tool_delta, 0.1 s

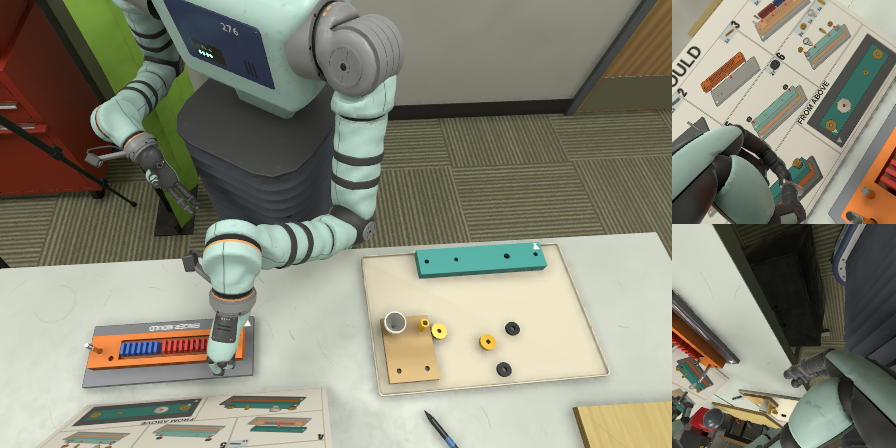R -289 659 431, 56 -25 -79, 42 91 1, 81, tips 13 -10 103, 18 89 104, 3 90 105. L -149 675 142, 1 100 -3, 14 3 99, 0, tips 15 -29 90, 16 -45 92, 5 -37 53. Base. Camera 792, 3 87 50, 100 -3 0

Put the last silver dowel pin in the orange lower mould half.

R500500500500500500500 L552495501501500493500t501497498i501504498m500500500 B500500500
